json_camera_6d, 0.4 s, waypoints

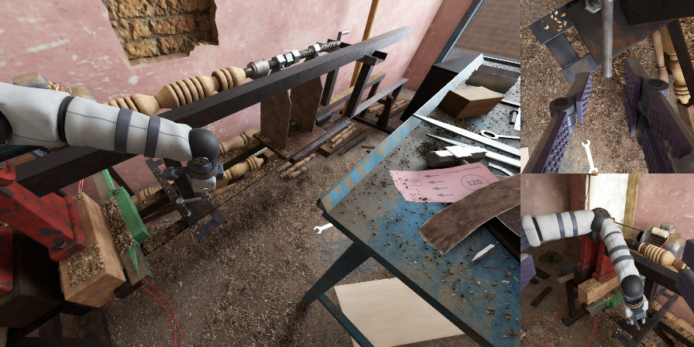R 130 -132 115, -99 -1 10, 7 -77 63, 120. L -165 51 560, -23 44 87, -20 -89 40, 30. Camera 1114, 0 -67 -75
{"right": {"position": [0.130, -0.132, 0.115], "rotation": [-0.074, -0.633, -0.771, 0.068, -0.774, 0.629], "gripper": 0.120}, "left": {"position": [-0.165, 0.051, 0.560], "rotation": [-0.953, 0.083, -0.291, -0.200, -0.894, 0.400], "gripper": 0.030}}

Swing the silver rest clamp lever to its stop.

{"right": {"position": [0.130, -0.132, 0.115], "rotation": [-0.073, -0.633, -0.771, 0.067, -0.774, 0.629], "gripper": 0.120}, "left": {"position": [-0.175, 0.071, 0.599], "rotation": [-0.957, 0.069, -0.280, -0.182, -0.899, 0.399], "gripper": 0.030}}
